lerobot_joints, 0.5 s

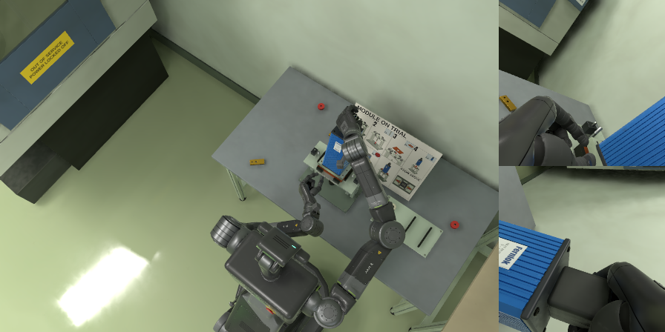R joints 100 4 -64 67 59 -62 -37, 633 94 513, 80 -10 -59, 12 99 0, 19, tips 14 29 122, 20 68 123, 4 58 121, -13 62 121, -28 65 109. L joints 15 1 -48 121 -70 -101 133, 443 117 273, 97 1 -24, 1 -100 -1, 3, tips 15 -33 124, 16 -59 125, 6 -44 74, -10 -40 66, -22 -39 59. Torso joints 325. Base. Camera -125 -210 2026, 23 31 -92, 62 -77 -10
{"right_j1.pos": 99.6, "right_j2.pos": 3.6, "right_j3.pos": -64.1, "right_j4.pos": 67.3, "right_j5.pos": 58.6, "right_j6.pos": -62.2, "right_j7.pos": -37.0, "right_grip.pos": 20, "right_thumb_x.pos": 14.5, "right_thumb_y.pos": 29.4, "right_thumb_z.pos": 122.4, "right_index_x.pos": 19.6, "right_index_y.pos": 68.1, "right_index_z.pos": 123.4, "right_middle_x.pos": 4.5, "right_middle_y.pos": 58.2, "right_middle_z.pos": 121.3, "right_ring_x.pos": -12.7, "right_ring_y.pos": 62.2, "right_ring_z.pos": 120.6, "right_little_x.pos": -27.5, "right_little_y.pos": 65.4, "right_little_z.pos": 108.7, "left_j1.pos": 15.4, "left_j2.pos": 1.2, "left_j3.pos": -48.4, "left_j4.pos": 121.3, "left_j5.pos": -69.9, "left_j6.pos": -100.7, "left_j7.pos": 133.1, "left_grip.pos": 3, "left_thumb_x.pos": 15.3, "left_thumb_y.pos": -33.5, "left_thumb_z.pos": 124.3, "left_index_x.pos": 15.7, "left_index_y.pos": -59.0, "left_index_z.pos": 125.2, "left_middle_x.pos": 6.4, "left_middle_y.pos": -44.0, "left_middle_z.pos": 74.3, "left_ring_x.pos": -9.7, "left_ring_y.pos": -40.4, "left_ring_z.pos": 65.7, "left_little_x.pos": -21.5, "left_little_y.pos": -39.4, "left_little_z.pos": 59.4, "t1.pos": 324.8, "forward.pos": 0.0, "left.pos": 0.0, "turn_left.pos": 0.0}

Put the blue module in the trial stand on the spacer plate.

{"right_j1.pos": 99.2, "right_j2.pos": 8.3, "right_j3.pos": -66.7, "right_j4.pos": 82.8, "right_j5.pos": 50.2, "right_j6.pos": -63.6, "right_j7.pos": -26.7, "right_grip.pos": 4, "right_thumb_x.pos": 16.5, "right_thumb_y.pos": 54.4, "right_thumb_z.pos": 113.4, "right_index_x.pos": 19.6, "right_index_y.pos": 50.1, "right_index_z.pos": 118.4, "right_middle_x.pos": 4.6, "right_middle_y.pos": 57.6, "right_middle_z.pos": 121.3, "right_ring_x.pos": -12.7, "right_ring_y.pos": 62.1, "right_ring_z.pos": 120.5, "right_little_x.pos": -27.4, "right_little_y.pos": 65.4, "right_little_z.pos": 108.7, "left_j1.pos": 15.3, "left_j2.pos": 1.3, "left_j3.pos": -48.5, "left_j4.pos": 122.8, "left_j5.pos": -70.4, "left_j6.pos": -101.3, "left_j7.pos": 131.8, "left_grip.pos": 3, "left_thumb_x.pos": 15.3, "left_thumb_y.pos": -33.3, "left_thumb_z.pos": 124.0, "left_index_x.pos": 15.7, "left_index_y.pos": -60.0, "left_index_z.pos": 125.2, "left_middle_x.pos": 6.4, "left_middle_y.pos": -43.9, "left_middle_z.pos": 74.3, "left_ring_x.pos": -9.7, "left_ring_y.pos": -40.4, "left_ring_z.pos": 65.8, "left_little_x.pos": -21.4, "left_little_y.pos": -39.4, "left_little_z.pos": 59.5, "t1.pos": 323.2, "forward.pos": 0.0, "left.pos": 0.0, "turn_left.pos": 0.0}
